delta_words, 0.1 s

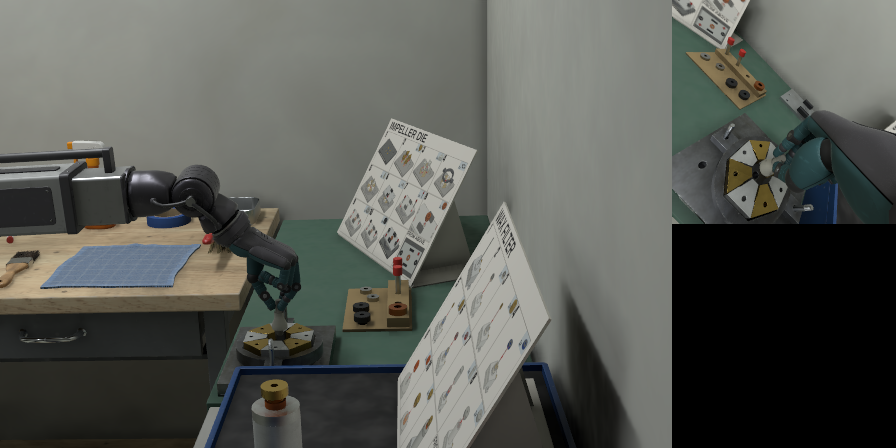R -122 561 1483, 1 100 0, 99 -1 11, 2, tips 15 40 122, 24 58 122, 5 55 123, -8 28 65, -17 31 56. Base. Camera 1573, -1 28 96, 100 4 0

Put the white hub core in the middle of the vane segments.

R left 1 down 6 near 1 tipaway 0 close 2t501513495i498493498m500494497r500500499l501500501 B500500500
